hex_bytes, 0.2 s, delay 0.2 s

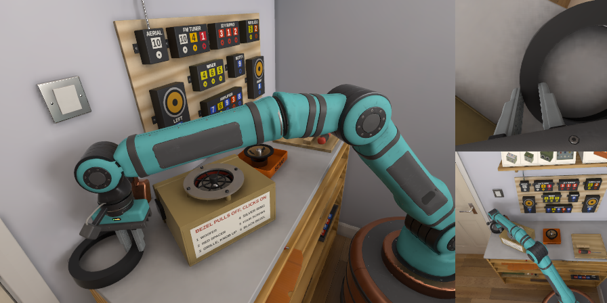R -272 447 414, 0 100 0, -100 0 0, 21. Camera 1301, -5 46 89, 99 10 0

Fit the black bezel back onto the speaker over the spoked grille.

7F97CA6A37EF80881CDB8
